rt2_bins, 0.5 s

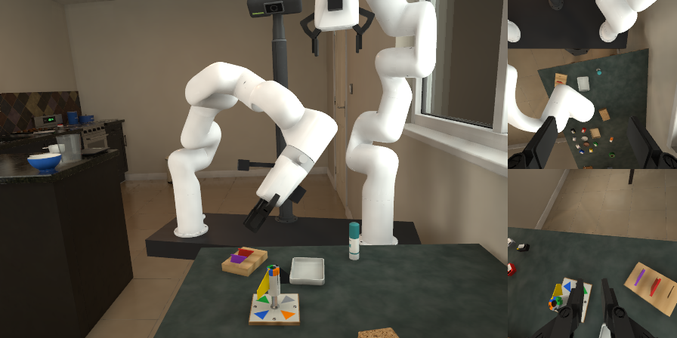R 489 53 167, 42 -53 -74, -89 -41 -22, 24. L 281 220 531, 0 0 -100, 0 100 0, 89. Camera 1224 276 454, -94 -28 -22, -27 96 -6

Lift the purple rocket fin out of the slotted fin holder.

0 100 106 114 162 156 77 186 128 128 128 128 128 128 0
